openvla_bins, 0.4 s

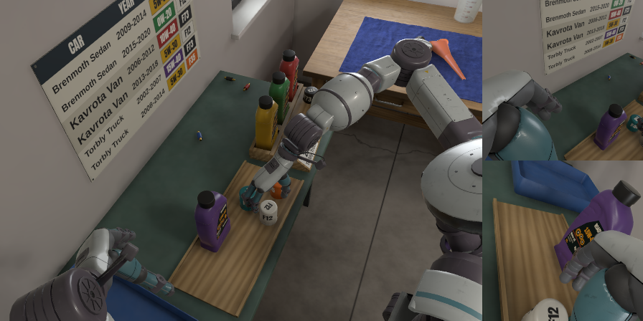R 87 122 1243, 4 66 75, -90 35 -26, 83, tips 21 6 153, 30 110 155, 5 110 155. L -177 186 733, 47 34 81, 65 49 -58, 119, tips 21 14 152, 30 -130 154, 6 -130 154. Camera 1132, -4 -66 -75

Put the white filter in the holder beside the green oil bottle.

128 142 143 127 130 129 154 128 134 128 128 125 128 128 123 128 128 128 128 128 128 128 255 128 128 128 128 128 128 128 128 128
